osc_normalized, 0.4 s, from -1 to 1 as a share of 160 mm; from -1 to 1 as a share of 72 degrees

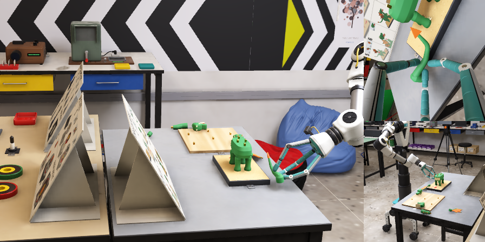R 563 -296 40, 83 2 -56, -56 11 -82, 17, tips 0 -17 199, 11 9 198, -11 9 198. Base. Camera 1184 1253 709, -18 -94 -29, -98 18 3

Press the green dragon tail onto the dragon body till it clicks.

[0.038, -0.003, -0.117, -0.006, -0.003, 0.000, 0.98, 0.000, 0.000, 0.000, 0.000, 0.000, 0.000, 0.000, 0.000, 0.000, 0.000, 0.000, 0.000]
